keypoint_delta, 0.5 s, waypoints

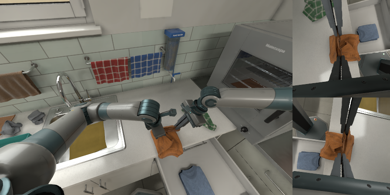R 175 569 334, -32 95 3, -27 -13 96, 5. L 75 569 305, 25 95 19, 29 12 -95, 4. Base. Head 8 45. Camera 1626, 0 71 71, 100 0 0

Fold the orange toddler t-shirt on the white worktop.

R508514477496500500494498508 L506515476498498513500498504 B500500500
